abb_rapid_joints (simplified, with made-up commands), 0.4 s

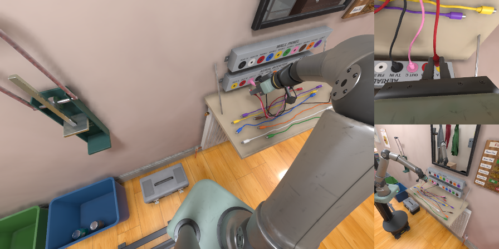R joints -25 24 -14 103 45 47 -87, 564 217 990, 17 47 -87, -94 35 1, 11. Torso joints 480. Camera -12 190 1477, 42 31 -85, 59 -81 0
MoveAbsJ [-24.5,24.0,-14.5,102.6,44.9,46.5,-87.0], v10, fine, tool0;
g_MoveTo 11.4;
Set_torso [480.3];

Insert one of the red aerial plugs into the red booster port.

MoveAbsJ [-27.1,29.4,-14.9,99.6,47.5,38.8,-78.7], v150, fine, tool0;
g_MoveTo 0.4;
